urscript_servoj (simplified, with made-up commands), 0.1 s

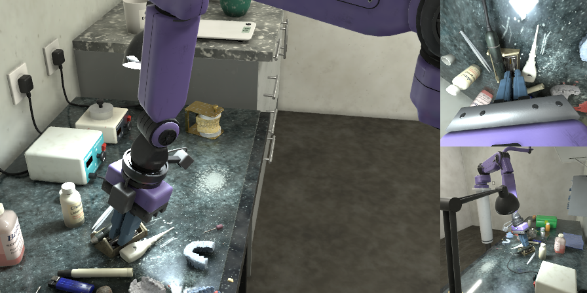R joints 0 -4 81 86 106 11 157, 572 70 32, 27 21 -94, -94 -17 -31, 8. Camera 7 426 583, 59 -62 -51, -72 -69 0
servoj([0.0040, -0.0708, 1.4075, 1.4973, 1.8525, 0.1995, 2.7478])
rq_move(232)

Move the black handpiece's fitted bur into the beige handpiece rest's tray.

servoj([0.0025, -0.0703, 1.4060, 1.4986, 1.8589, 0.1980, 2.7431])
rq_move(206)
